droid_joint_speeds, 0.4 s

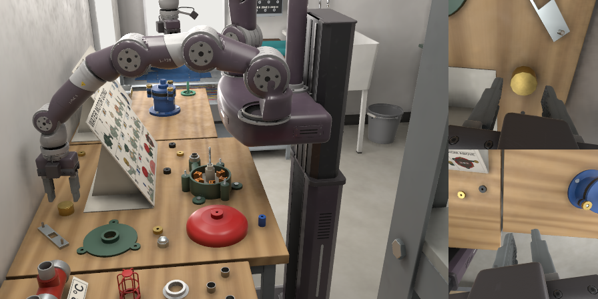R joints 44 0 20 114 0 46 -60, 282 -406 1163, 0 -1 -100, 27 -96 1, 23. L joints -7 69 14 50 0 48 91, 590 122 913, 0 0 -100, 99 -11 0, 56. Torso joints 829. Base. Camera 278 1209 1545, -10 -90 -43, -99 12 -1

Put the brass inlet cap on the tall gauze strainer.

[0.00, 0.00, 0.00, 0.00, 0.00, 0.00, 0.00, 0.75, 0.00, 0.21, -0.03, -0.15, 0.00, -0.04, 0.00, 0.41, 0.000, 0.000, 0.000, 0.000]
